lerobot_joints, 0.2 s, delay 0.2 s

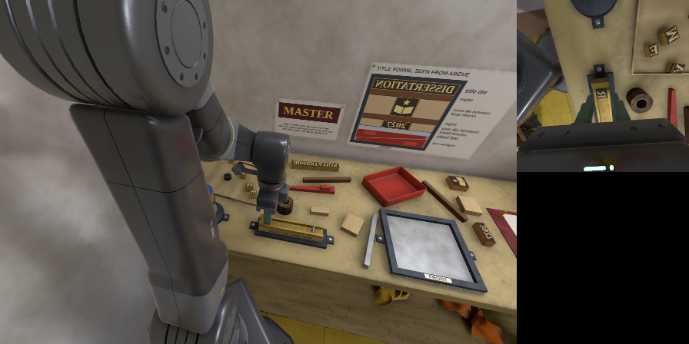R joints 42 14 116 0 50 -90, 241 -250 73, 0 0 -100, 74 -67 0, 32. Torso joints 378. Camera -97 -39 604, 65 -34 -68, -46 -89 0
{"j1.pos": 41.9, "j2.pos": 14.5, "j3.pos": 115.8, "j4.pos": 0.0, "j5.pos": 49.9, "j6.pos": -89.7, "grip.pos": 29, "t1.pos": 377.9}

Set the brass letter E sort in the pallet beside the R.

{"j1.pos": 35.8, "j2.pos": 19.3, "j3.pos": 108.5, "j4.pos": 0.1, "j5.pos": 52.3, "j6.pos": -48.2, "grip.pos": 29, "t1.pos": 377.9}
